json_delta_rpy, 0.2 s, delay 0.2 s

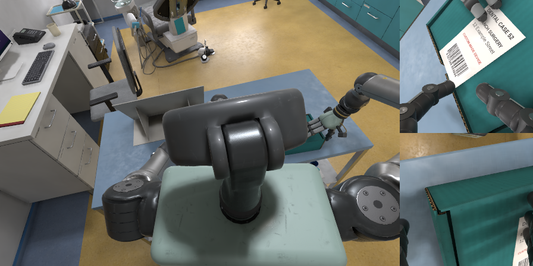R 516 -364 64, -6 40 -91, -13 90 41, 126, tips 0 -76 145, 23 74 147, 0 74 147, -23 74 147. L 576 -197 104, 21 -72 -66, -74 32 -59, 23, tips 0 20 144, 23 -103 129, 0 -20 147, -23 -103 129. Base. Camera -81 14 893, 61 13 -78, 5 -99 -13

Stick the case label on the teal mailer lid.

{"right": {"position": {"x": 0.8, "y": -0.1, "z": 0.5}, "grip": 0.93}, "left": {"position": {"x": 0.6, "y": -0.3, "z": 9.1}, "grip": 0.37}}
